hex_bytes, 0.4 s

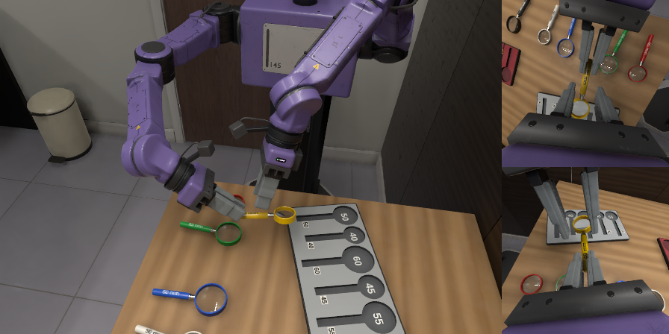R -31 599 494, 80 59 -15, 3 -29 -96, 13. L 20 569 506, -28 91 -30, -4 30 95, 38. Camera 733, 0 69 72, 100 0 0

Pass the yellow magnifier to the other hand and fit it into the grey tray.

8008008018017FF7F6FFF7F47F38C47F57EF82B994
